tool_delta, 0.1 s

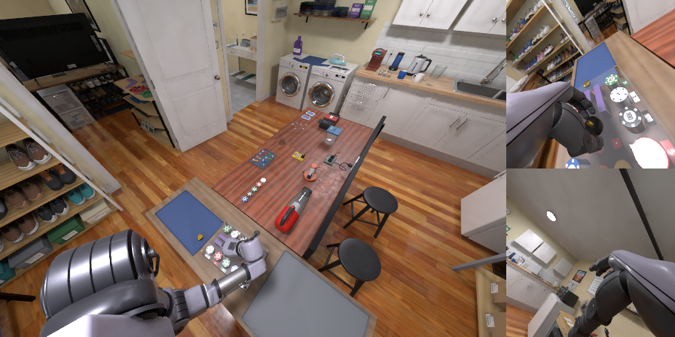R 263 570 -213, 76 47 45, 41 -88 24, 96, tips 15 -12 123, 26 105 124, 5 106 125, -16 106 122, -40 102 103. L -94 900 262, 0 100 0, 93 0 -38, 41, tips 15 -19 124, 23 -75 126, 5 -74 125, -12 -41 60, -28 -39 54. Base. Head 59 48. Camera 998, 0 75 67, 100 0 0

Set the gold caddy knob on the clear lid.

Rt500500500i500500500r500500500 L500499486500500501503t500501500i500499500m500499500r500501505l500501504 B500500500 E499500
